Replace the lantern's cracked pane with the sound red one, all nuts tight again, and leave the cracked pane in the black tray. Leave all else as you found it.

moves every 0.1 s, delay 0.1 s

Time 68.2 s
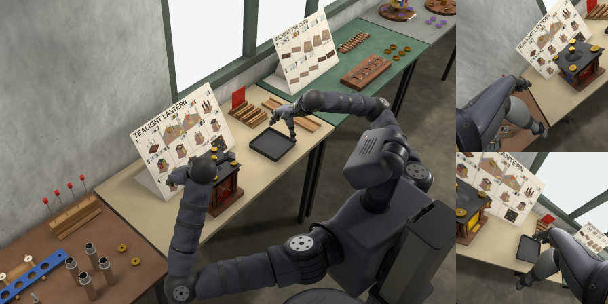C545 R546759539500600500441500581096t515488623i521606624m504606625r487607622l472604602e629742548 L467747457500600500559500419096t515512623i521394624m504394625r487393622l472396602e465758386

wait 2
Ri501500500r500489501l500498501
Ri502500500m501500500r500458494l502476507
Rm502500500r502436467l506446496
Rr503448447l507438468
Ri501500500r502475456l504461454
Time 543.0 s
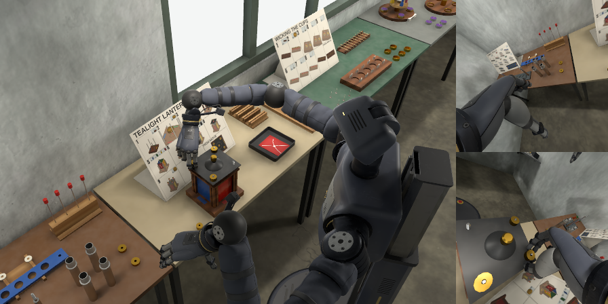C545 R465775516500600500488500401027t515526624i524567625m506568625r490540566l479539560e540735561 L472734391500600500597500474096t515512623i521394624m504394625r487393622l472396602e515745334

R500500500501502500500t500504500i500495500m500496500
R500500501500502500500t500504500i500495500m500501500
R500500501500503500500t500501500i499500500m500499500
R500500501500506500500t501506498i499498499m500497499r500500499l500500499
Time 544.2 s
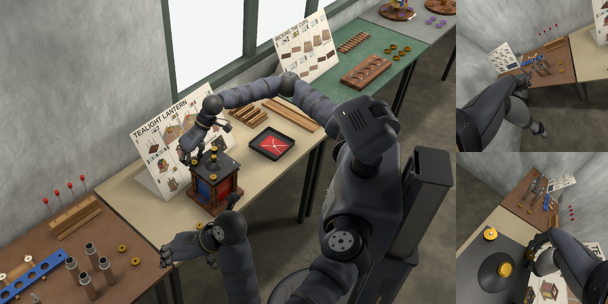C545 R465775516500600501419501442017t516531624i524563625m506564625r490540561l480539555e552730572 L472734390500600500597500474096t515512623i521394624m504394625r487393622l472396602e515745334

R499500501500543500500m500494498r500501497l500501498
R499500501500545500500t501511497
R499500501500550500500
R499500501500553500500m500496498r499501499l500501499
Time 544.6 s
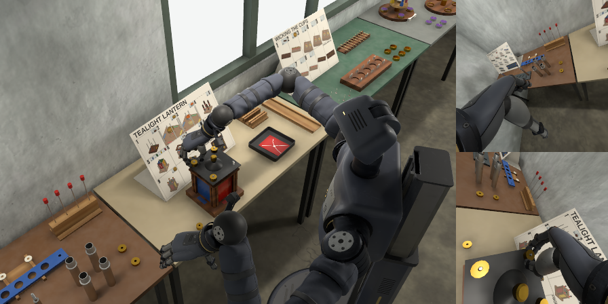C545 R466775516501600500400501502016t515531624i524563625m506563625r491540557l479540552e550725570 L472734390500600500597500474096t515512623i521394624m504394625r487393622l472396602e515745334

R499500501501554501500
R499500502501554500500e467492464
R499500502500554500500m500497499r500502499l500501499
R500500501500554499500e471488458
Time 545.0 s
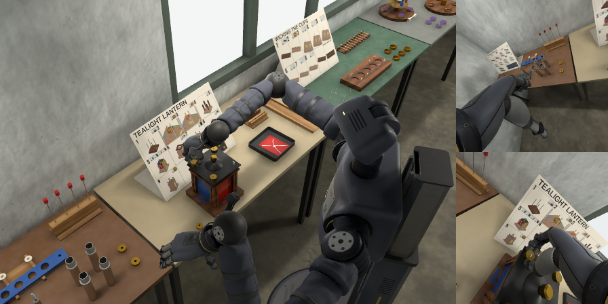C545 R465775515500600500424500565016t515531624i524562625m506562624r490541557l479541551e538722558 L472734390500600500597500474096t515512623i521394624m504394625r487393622l472396602e515745334

R500501501500554499500e475477454
R500501501501554499500t501513496i499495499e480472451
R501500502501554499500e482484453
R501500502500550500500e485497462
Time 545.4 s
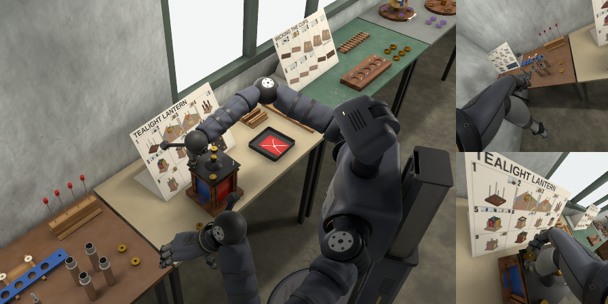C545 R465775516500600500503500600016t514530624i524561625m506562624r490543556l478542551e527714539 L472734390500600500597500474096t515512623i521394624m504394625r487393622l472396602e515745334

R501500502499540500500
R501500501499526500500
R501500501499512499500t504513497
Rt505514496i498497498
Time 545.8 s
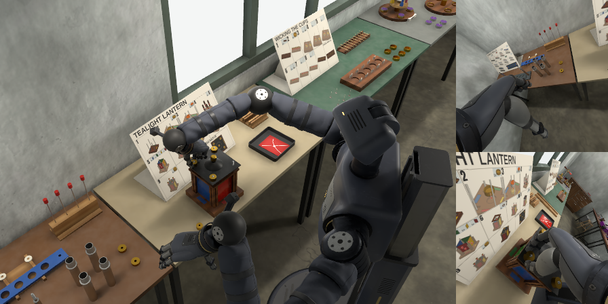C545 R465775516499600501558500582016t512530624i524561625m506562625r490543556l478542551e522716527 L472735390500600500597500474096t515512623i521394624m504394625r487393622l472396602e515745334

hold
hold
R501500501500500500500
hold
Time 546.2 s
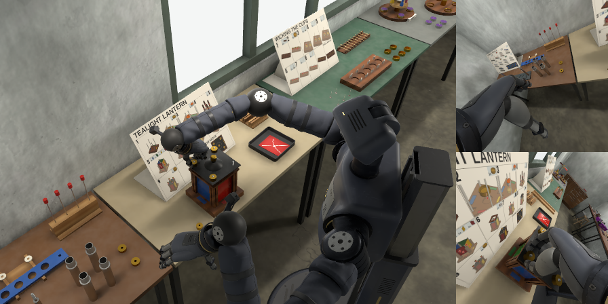C545 R465775516500600501560499580017t514530624i523562625m506562625r490543556l478542551e522716526 L472734390500600500597500474096t515512623i521394624m504394625r487393622l472396602e515745334

hold
hold
R501500501499497500500t503509498i500497499m500498499
R501500502499493500500t501502500i500499500m500499500e503492503
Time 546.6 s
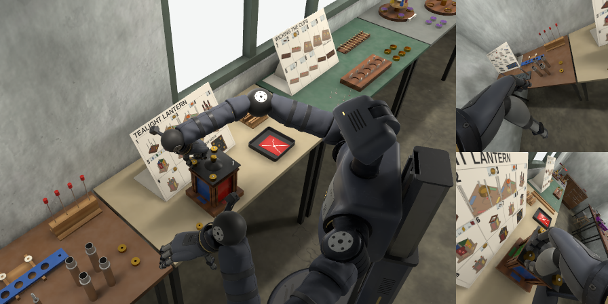C545 R465775516500600502560499580017t514530624i523562625m506562625r490543556l478542551e521716526 L472734390500600500597500474096t515512623i521394624m504394625r487393622l472396602e515745334

R501500502499484500500t500499500i500501500m500501500e506484506
R501500501499473499500t500498500i500503500m500503500
R501501501499460499500t500498499i500504500m500504500
R501501500499450499500e519481530
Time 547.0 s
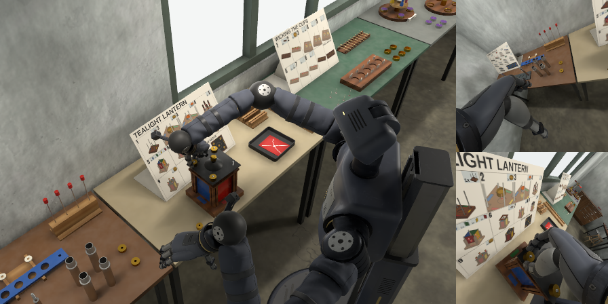C545 R465775516500600502533499594023t515526625i524564625m506564625r490543556l478542551e524711529 L472734390500600500597500474096t515512623i521394624m504394625r487393622l472396602e515745334

R501500500499445499500i500501500
R501500499499444499500t499501500
R500500499499444499500
R500500499499444499500
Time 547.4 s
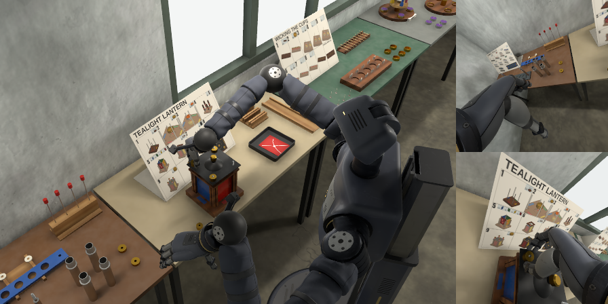C545 R465775516500600501455499589026t514525624i524566625m506566625r490543556l478542551e533705543 L472734391500600500597500474096t515512623i521394624m504394625r487393622l472396602e515745334

R501500499499444500500i500501500r500498502l500498502e532506542
R501500499499446500500t501500500m500501500r500497504l500498505
R500499500499456500500i500502500r500498506l500499504
R499500500499468501500m501501500l500501504e517508518
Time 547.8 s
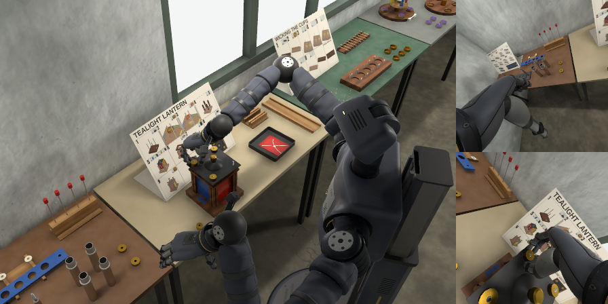C545 R465775516501600501407500538025t514526624i524566625m506567625r490541558l478540553e546707560 L472734391500600500597500474096t515512623i521394624m504394625r487393622l472396602e515745334

R499500500499482501500r500500502l501500504
Rr500500502l501499504
Rr500500502
Rr500500502
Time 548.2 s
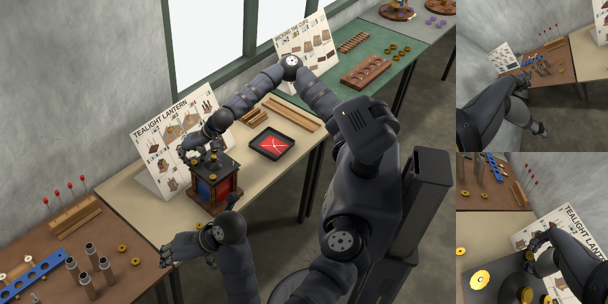C545 R465775516500600501400499508026t514526624i524568625m507568625r490540563l479539559e550709565 L472734390500600500597500474096t515512623i521394624m504394625r487393622l472396602e515745334

Rt501504500i500498500m500497500r500500503l500500501
Rm500496500
R500501500500501499500t500504500i500497500m500496500
R500500500500502499500t500499500i500497500m500496500
R500500499500503500500i500497501m500496500
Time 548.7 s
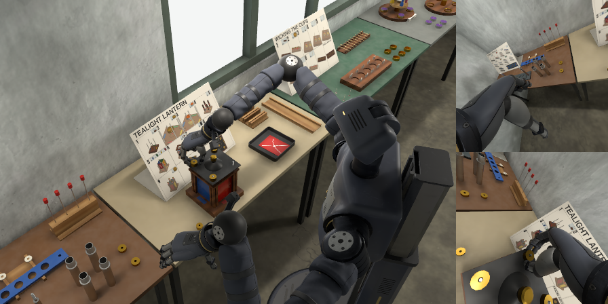C545 R465775516500600501400500509020t515529624i524565625m507564625r490540566l479539560e550709565 L472734391500600500597500474096t515512623i521394624m504394625r487393622l472396602e515745334

R500500500500504500500i500497501m500496500
R500500500500506500500i500496500m499500500
R501500500500514500500t500501500i500499500m500499500
R501500500500522500500t501506499i500498499m500498499r500500499l500500499
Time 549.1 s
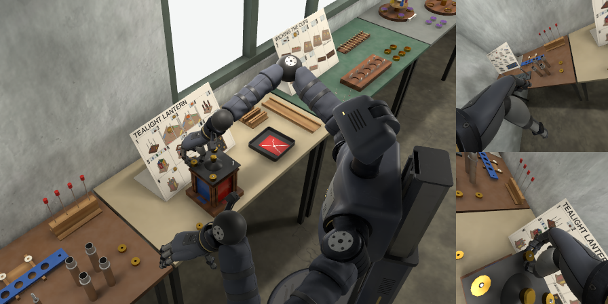C545 R465775516500600500402500517020t515527624i524562626m506562625r490540566l479539560e549709564 L472734391500600500597500474096t515512623i521394624m504394625r487393622l472396602e515745334

R500500500500527500500t501510498i499496498m500495498r500500497l501500497
R500500500500529500500e483491479
R500500500501530500500t502510498i499495499m499494498r500500497
R500499499501531500500t502511497i499495499r500500497l501500497
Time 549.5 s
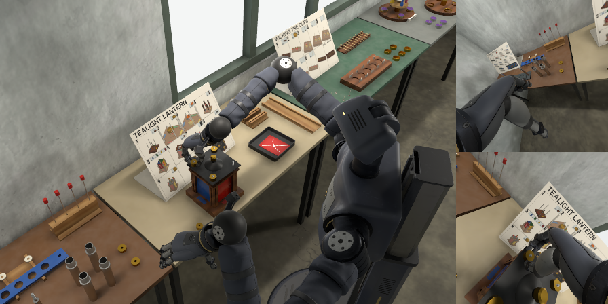C545 R465775516500600500416500555018t514529624i524562625m506561625r490540563l479539557e544706558 L472734391500600500597500474096t515512623i521394624m504394625r487393622l472396602e515745334

R500499500500530500500t502510498
R500500500500526500500t502511497m500495498r500500497
R500500500500516500500t502512497i499494498m500494498r500500497l500500498
Rt502511497i499495498m500495498l500500498
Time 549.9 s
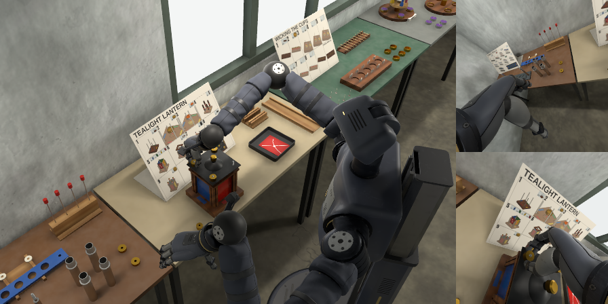C545 R465775516500600500445500583017t514529624i524562625m506561625r491540560l480539554e537706549 L472734391500600500597500474096t515512623i521394624m504394625r487393622l472396602e515745334

R500499500500501500500t502512497m500494498r500501498
Rt502509498i500496499m500496498r499501498l500501498
R500500500500501500500
R500500500500507500500r499501499e496497493
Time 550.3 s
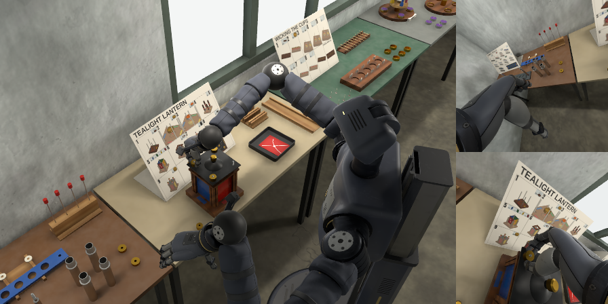C545 R465775516500600500447500585017t514529624i524562625m506561625r491540558l479540552e536706548 L472734391500600500597500474096t515512623i521394624m504394625r487393622l472396602e515745334

R500500500500512500500i499496499l500501499
R499500500500513500500
R499500500500512500500r500502499
R500499500500508500500
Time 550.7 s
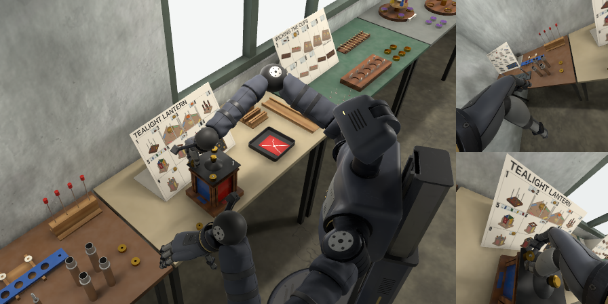C545 R465775516500600500461500592018t513529624i524561625m506561625r490541557l478541551e534705545 L472734390500600500597500474096t515512623i521394624m504394625r487393622l472396602e515745334

Rt503511497i499495499m500494498l500501500
Rt503510498i499496499m500495498
Rt504511497m500494498
Rt504513496i499495498
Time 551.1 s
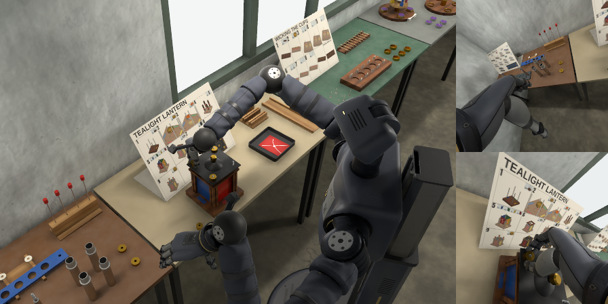C545 R465775516500600500466500594018t513529624i524561625m506561625r490543556l478542551e533706544 L472734391500600500597500474096t515512623i521394624m504394625r487393622l472396602e515745334

hold
hold
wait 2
R500499500500507500500
R500499500500513500500
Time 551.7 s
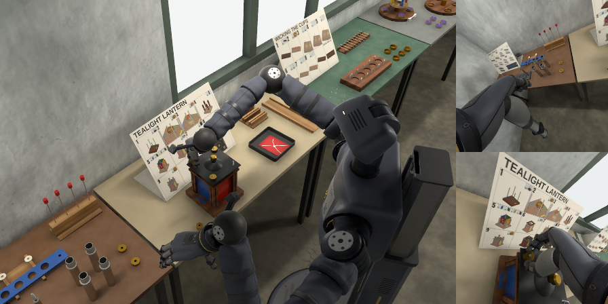C545 R465775516500600500466500594017t514529624i524561625m506561625r490543556l478542551e533706544 L472734391500600500597500474096t515512623i521394624m504394625r487393622l472396602e515745334

R499499500500514500500t503511498i499496499
R499499500500512500500t503510498m499495498
R500499500500507500500t504512497m499494497
Rt504513497i499495499
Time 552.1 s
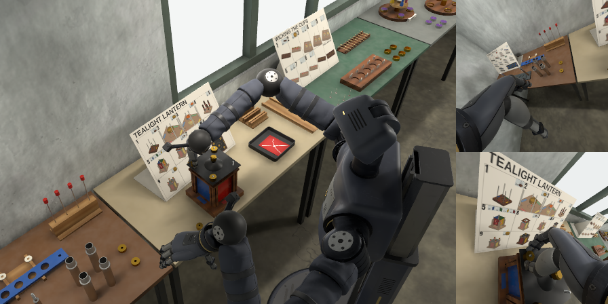C545 R465775516500600500483500599018t514529624i523561625m506561626r490543556l478542551e530707540 L472734391500600500597500474096t515512623i521394624m504394625r487393622l472396602e515745334

Rt504514496m500493497
Ri499495498
R500499501500502500500
R500499501500507500500
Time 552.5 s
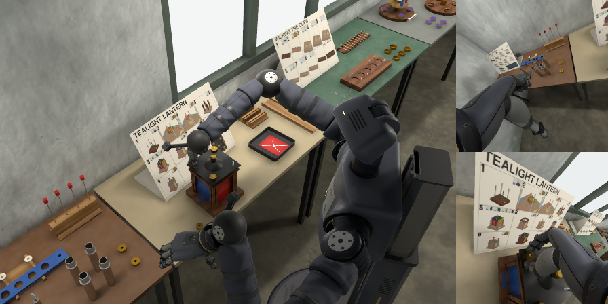C545 R465775516500600500485500599017t514529624i523561626m506561625r490543556l478542551e530707540 L472734391500600500597500474096t515512623i521394624m504394625r487393622l472396602e515745334

R500499500500513500500
R500499500500514500500e494501488
R500499500500512500500
R500499501501507500500
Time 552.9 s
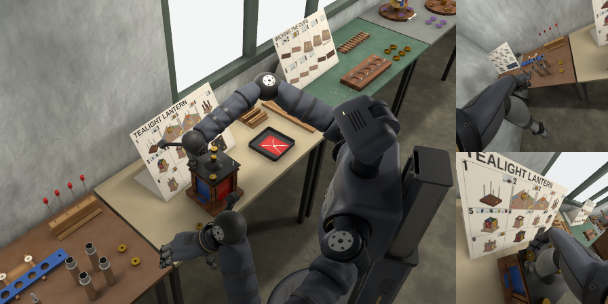C545 R465775516500600500502500600017t513529624i523561625m506561625r490543556l478542551e528708537 L472734391500600500597500474096t515512623i521394624m504394625r487393622l472396602e515745334

R500499501500503500500
R500499501500501500500t506514497
hold
R500499500500501500500
R500499500500507500500
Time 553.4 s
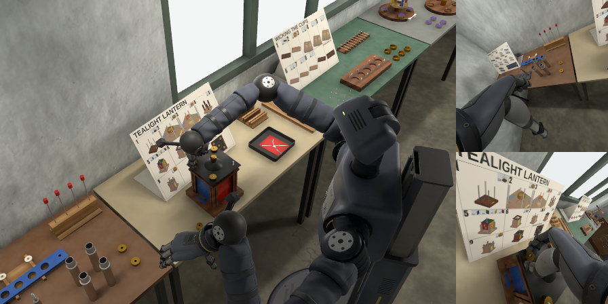C545 R465775516500600500506500600018t513529624i523561625m506561625r490543556l478542551e527709535 L472734391500600500597500474096t515512623i521394624m504394625r487393622l472396602e515745334

R500499501500513500500
R500500500500514500500
R500500500500512500500
R501500500500507500500
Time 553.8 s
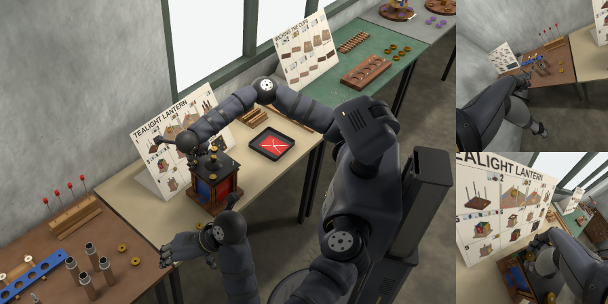C545 R465775516500600500521500598017t515529625i523561625m506561626r490543556l478542551e526710533 L472734391500600500597500474096t515512623i521394624m504394625r487393622l472396602e515745334

hold
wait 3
R500499501t502507498i500498499m500496498
Rt500499500i500499500m500499500
Rt500498500i500502500m500502500
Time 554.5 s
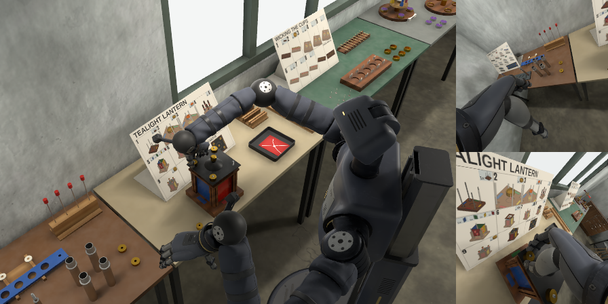C545 R465775516500600500527500596017t514529625i524561625m506561625r490543556l478542551e525711532 L472734391500600500597500474096t515512623i521394624m504394625r487393622l472396602e515745334

Rt500498500i500503500m500503500
Rt501497500i500504500m500504500
Rt501493500i500508501m500509500r500499502l500499501
Rt501492500i500510501m500510500r500499504l501498505
Rt500495500l500499503
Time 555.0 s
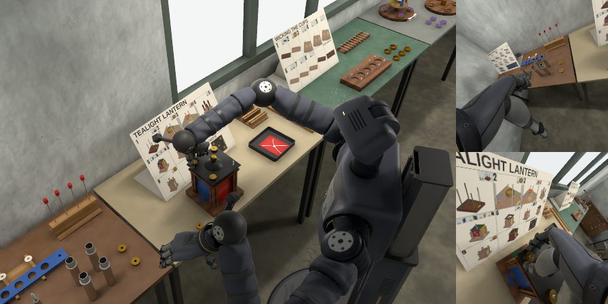C545 R465775516500600500527500596024t514525625i524564625m506565626r490543556l478542551e525711532 L472734391500600500597500474096t515512623i521394624m504394625r487393622l472396602e515745334

Rr500499506l501499506
hold
Ri500501500r500499505l501499504
hold
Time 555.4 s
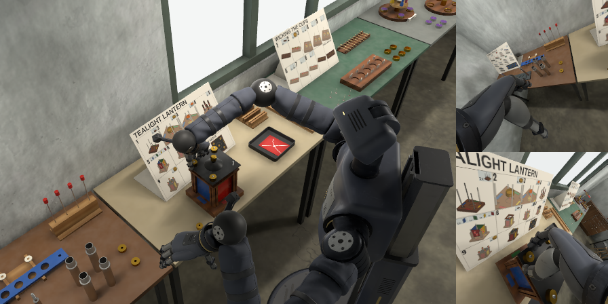C545 R465775516500600500527500596040t515519625i524574626m506574626r490541563l479540557e525711532 L472734391500600500597500474096t515512623i521394624m504394625r487393622l472396602e515745334

hold
Rl500500501
R500497500
R500493500
R501484498500498500500
